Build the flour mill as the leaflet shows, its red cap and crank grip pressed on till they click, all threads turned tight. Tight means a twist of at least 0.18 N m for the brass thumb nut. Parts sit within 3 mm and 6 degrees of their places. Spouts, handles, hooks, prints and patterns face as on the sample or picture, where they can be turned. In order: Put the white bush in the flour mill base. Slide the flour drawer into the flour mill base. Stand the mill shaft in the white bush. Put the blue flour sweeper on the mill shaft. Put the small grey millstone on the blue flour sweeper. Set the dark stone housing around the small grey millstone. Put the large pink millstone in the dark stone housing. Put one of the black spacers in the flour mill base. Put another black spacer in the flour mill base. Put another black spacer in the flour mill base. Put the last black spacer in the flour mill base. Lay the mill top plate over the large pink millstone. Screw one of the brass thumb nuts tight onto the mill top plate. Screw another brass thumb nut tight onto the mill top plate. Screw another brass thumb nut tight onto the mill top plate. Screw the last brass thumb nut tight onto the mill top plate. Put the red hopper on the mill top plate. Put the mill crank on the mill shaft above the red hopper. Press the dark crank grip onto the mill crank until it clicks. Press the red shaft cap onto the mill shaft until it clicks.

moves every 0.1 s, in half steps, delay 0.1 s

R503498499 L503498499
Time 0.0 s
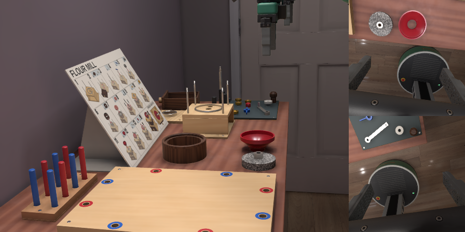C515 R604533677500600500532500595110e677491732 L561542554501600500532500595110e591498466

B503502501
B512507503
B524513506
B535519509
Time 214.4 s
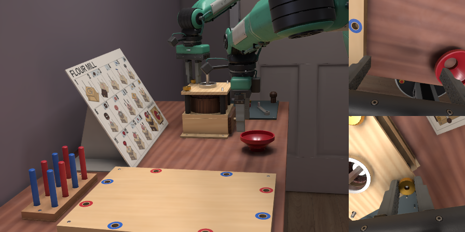C515 R511575633499600500420500561024e579490690 L539585531501600500525500597110e552507442

R504498501500414500500
R504498500500398500500
R504498500500390500500
R502500501500386500500
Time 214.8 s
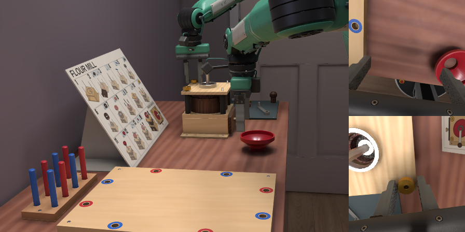C515 R511575633500600500400500508032e579493691 L539585531501600500525500597110e552507442

R502498501500386500500e499512502
R502498501500386500500
R502498501500388500500
R502500501500386500500
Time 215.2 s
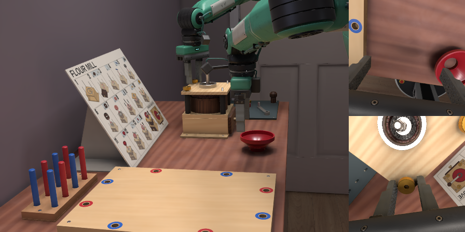C515 R511575633500600501427500432032e579496692 L539585531501600500525500597110e552507442

R502498501498388499500e499512502
R504498501498388499500
R502498501499386502500
R502500501499386502500
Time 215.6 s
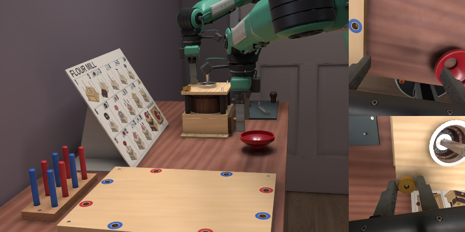C515 R511575633500600500501500400032e579499693 L539585531501600500525500597110e552507442

R504498501500388500500e496512499
R502498501500388500500
R503498499498386499500
R502500501498388499500e498508499
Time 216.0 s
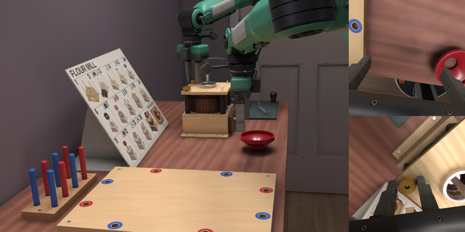C515 R511575633500600501575501434032e579501694 L539585531501600500525500597110e552507442

R502498501500386500500
R502496501499388502500
R504498500500388500500
R504498501500386500500
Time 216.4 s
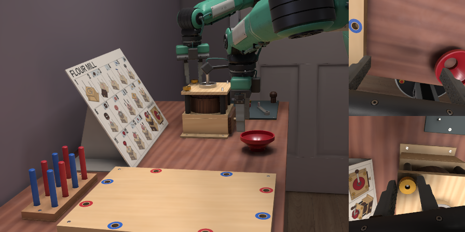C515 R511575633500600500600500510032e580503694 L539585531501600500525500597110e552507442

R502500501500386500500e495508496
R502500501498386499500
R502498501498386499500
R502498501500388500500
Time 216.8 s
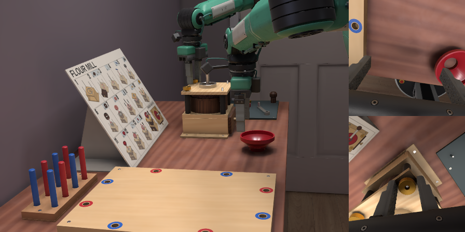C515 R511575633500600500559500581032e580505695 L539585531501600500525500597110e552507442

R502498501500388500500e497504497
R503498499500390500500
R502498501500404500500
R504498501500424500500
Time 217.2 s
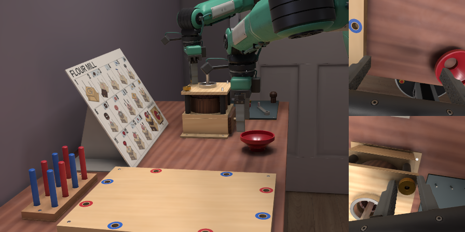C515 R511575633500600500482500598032e580506695 L539585531501600500525500597110e552507442

R504498501500446500500
R502498501499462502500
hold
R502498501500494500500
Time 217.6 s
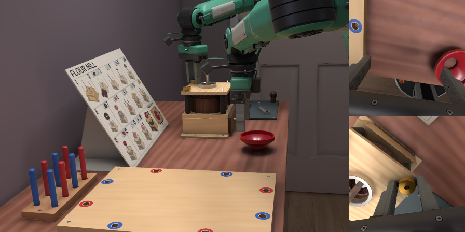C515 R511575633500600500442500581032e580507695 L539585531501600500525500597110e552507442

hold
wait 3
R504498501
R503498503
hold
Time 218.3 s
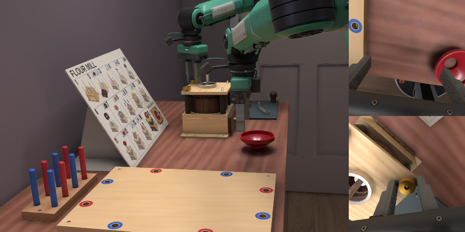C515 R511575633500600500440500580032e580507695 L539585531501600500525500597110e552507442

hold
hold
R502500501500528500468
R502500501500558500500e499494497
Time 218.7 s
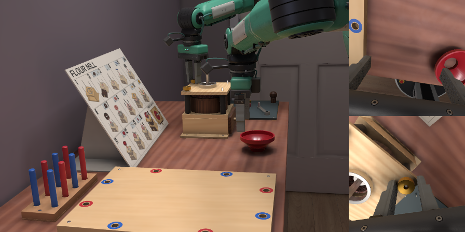C515 R511575633500600500441500581032e580507695 L539585531501600500525500597110e552507442

R502498501500586500500
R501498503500604500500
R501498503502612501500
R501498503502614501500e496490494
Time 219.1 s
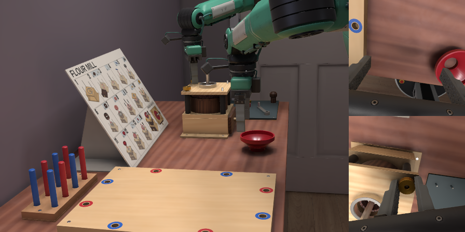C515 R511575633500600500503500600025e580506695 L539585531501600500525500597110e552507442

R501498503502614501500
R501498503502612501500
R501498503502614501500
R501498503502614501500
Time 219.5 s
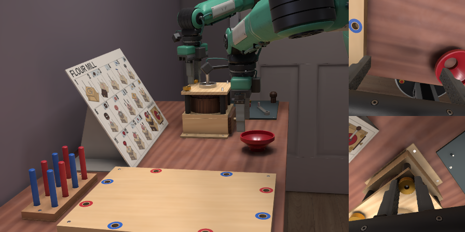C515 R511575633500600500576500565025e580504695 L539585531501600500525500597110e552507442

R501498503503612499500e498488495
R501498503503614499500
R501498503503614499500
R501498503501612498500
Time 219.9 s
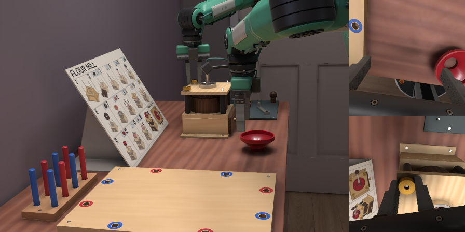C515 R511575633500600500599500488025e580503695 L540585531501600500525500597110e552507442

R501498503500612500500
R501498503500614500500e495488491
R501498503500614500500
R501498503500614500500
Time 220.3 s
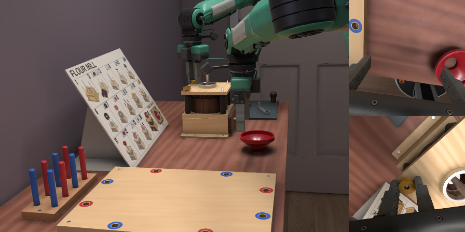C515 R511575633500600500558500419025e580501694 L539585531501600500525500597110e552507442

R501498503501612498500
R501498503501614498500
R501498503500614500500e497484492
R501498503502614501500
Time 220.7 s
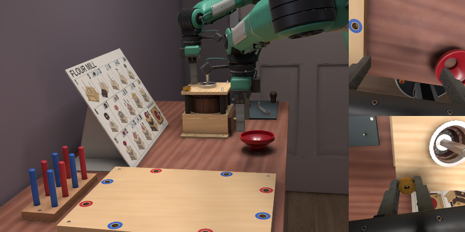C515 R511575633500600500479500402025e580499693 L539585531501600500525500597110e552507442

R501498503502612501500
R501498503502612501500
R501498503502614501500
R501498503503614499500
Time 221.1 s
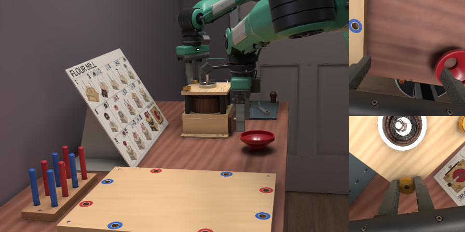C515 R511575633500600500414499449025e580496693 L539585531501600500525500597110e552507442

R501498503503612499500e495486490
R501498503501612498500
R501498503501596498500
R501498503501578498500
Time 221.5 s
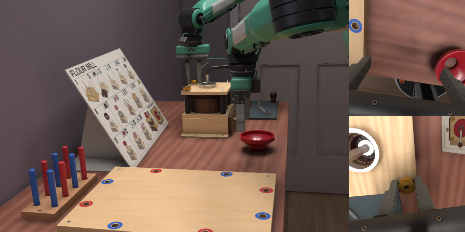C515 R511575633499600500404500527025e579493692 L539585531501600500525500597110e552507442

R501498503501554498500
R501498503501536498500
R501498503501518498500
hold
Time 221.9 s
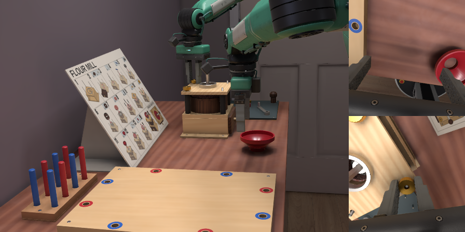C515 R511575633500600500419500559025e579492691 L539585531501600500525500597110e552507442

R501498503500502500500
R501498503500500500500
hold
R501498503500494500510
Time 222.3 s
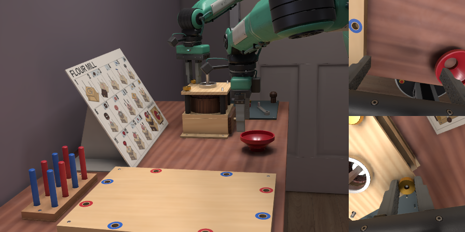C515 R511575633500600500421500561025e579492691 L539585531501600500525500597110e552507442

R501498503500470500507e497500497
R502498501500442500500
R504498500500416500500
R504498500500398500500
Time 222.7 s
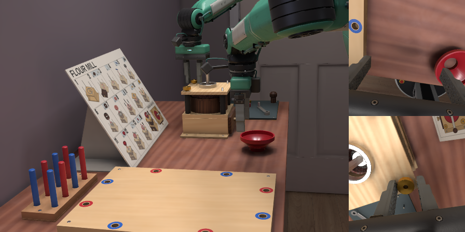C515 R511575633500600500407500536032e579492691 L539585531501600500525500597110e551507442

R504500501500388500500
R502500501500386500500
R502498501500386500500e497514501
R502498501500386500500
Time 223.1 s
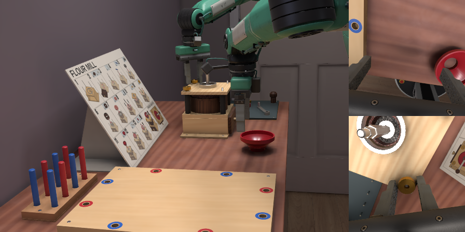C515 R511575633500600501410500457032e579496692 L539585531501600500525500597110e552507442

R502498501500388500500
R502498501498386499500
R502498501498386499500e501510503
R504500501499388502500
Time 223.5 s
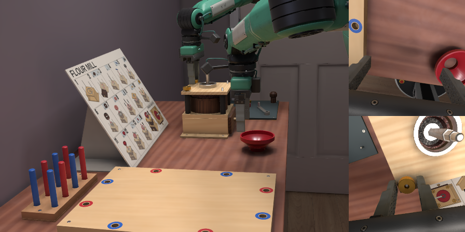C515 R511575633500600500471500404032e579498693 L539585531501600500525500597110e552506442

R502498501499388502500
R502498501500390500500
R502498501500412500500
R502498501500434500500
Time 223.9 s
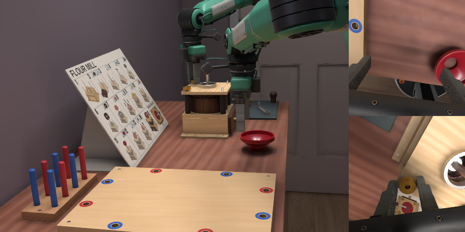C515 R511575633500600501548501412032e580500694 L539585531501600500525500597110e552507442

R504498501498456499500
R504498500498472499500e497500497
R502498501500486500500
hold
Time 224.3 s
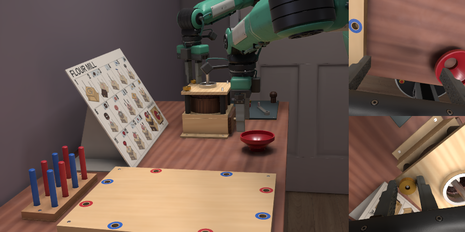C515 R511575633500600500572500430032e580501694 L539585531501600500525500597110e552507442

hold
hold
R504500500500528500469
R504500500500558500500
R502498501500586500500
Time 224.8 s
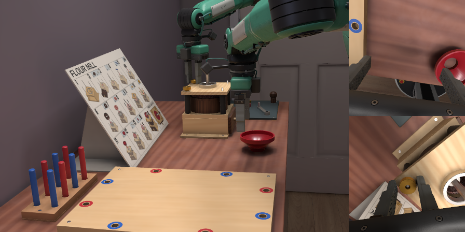C515 R511575633500600500567500425030e580501694 L539585531501600500525500597110e552507442

R501498503502602501500
R501498503502610501500e498490495
R501498503502614501500
R501498503502614501500
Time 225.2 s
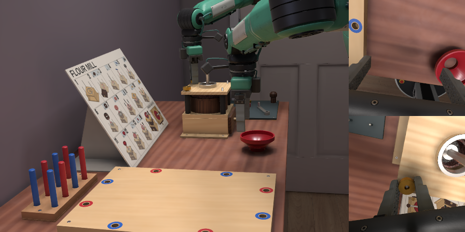C515 R511575633500600500503500400024e580500694 L539585531501600500525500597110e552507442

R501498503502610501500e497486492
R501498503502590501500
R501498503502566501500
R501498503502554501500
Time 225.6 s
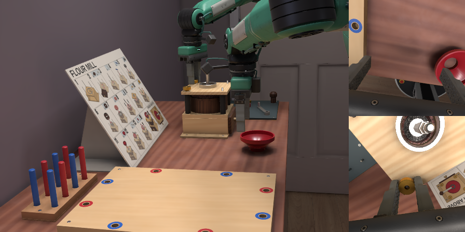C515 R511575633500600500433500426024e580497693 L539585531501600500525500597110e552507442

R501498503503552499500
R501498503501550498500
R501498503500552500500
R501498503500552500500
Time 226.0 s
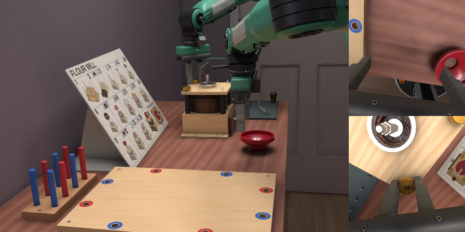C515 R511575633500600500410500457024e579496693 L539585531501600500525500597110e552507442

R501498503502552501500
R501498503503550499500e497490492
R501498503500552500500
R501498503500552500500
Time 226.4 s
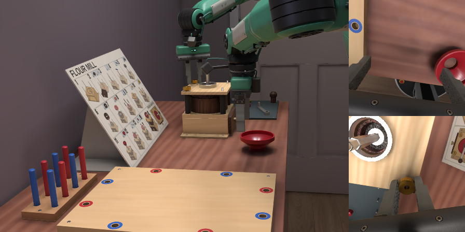C515 R511575633500600500400500493024e579495692 L539585531501600500525500597110e552507442

R501498503500550500500
R502498501500492500500
hold
hold
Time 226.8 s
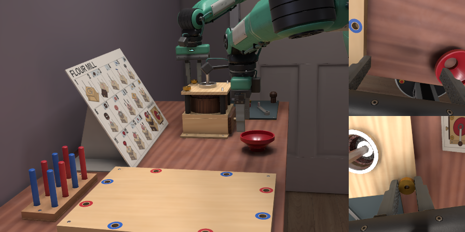C515 R511575633500600500401500515025e579494692 L539585531501600500525500597110e552507442

hold
hold
R502498501500498500516
hold
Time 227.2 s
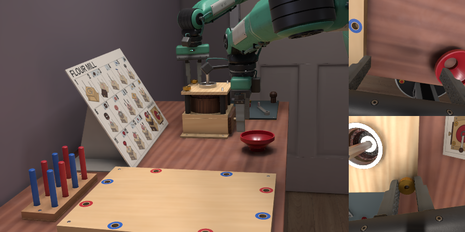C515 R511575633500600500400500509026e579494692 L539585531501600500525500597110e552507442

hold
hold
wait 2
R504488501
R504476501499498502500
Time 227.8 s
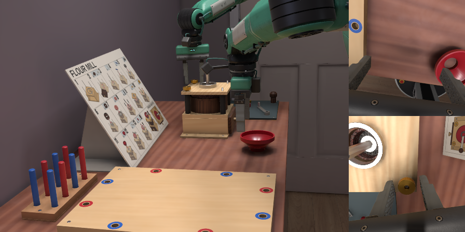C515 R511575633500600500400500508040e579494692 L539585531501600500525500597110e552507442

R503466503499488502500
R506462507500476500500
R516472515500458500500
R525486525500442500500
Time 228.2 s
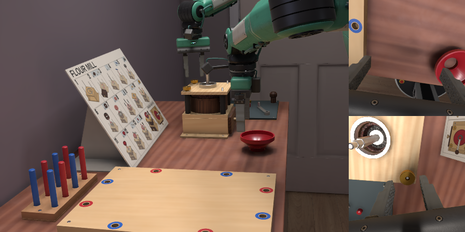C515 R512568634499600500400499496040e581492693 L539585531501600500525500597110e552507442

R532496534500434500500
R537502538500432500500e530506533
R542506540500432500500
R543510543500432500500
